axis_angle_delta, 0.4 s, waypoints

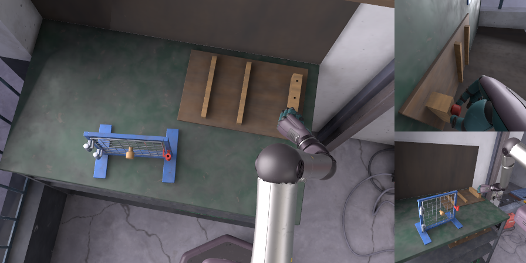R 648 67 891, 82 -1 -58, 1 100 1, 10, tips 15 28 124, 15 62 126, 6 43 74, -10 40 66, -21 39 59. Base. Camera 153 200 2282, 23 9 -97, 36 -93 0

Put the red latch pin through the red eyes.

position: 0.0 0.0 0.1; rotation: -0.36 -0.93 -0.02 0.7; gripper: 0.0; thumb: 0.0 0.8 -0.2; index: 0.2 -1.0 -0.3; middle: 0.0 0.0 -0.2; ring: 0.0 0.0 -0.2; little: -0.1 0.0 0.0
base: 0.0 0.0 0.0
